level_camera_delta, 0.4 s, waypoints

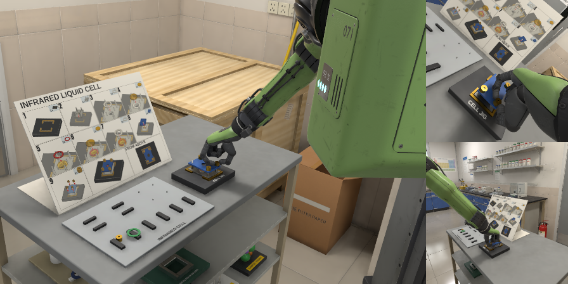R 54 613 1143, 0 100 0, -91 0 42, 0, tips 8 37 105, 27 56 107, 6 45 69, -10 41 62. Base. Camera 658, 3 42 91, 100 -7 0

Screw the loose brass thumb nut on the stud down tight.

R500500500500500500500t506505499i496496498m500500499r500500500 B500500500
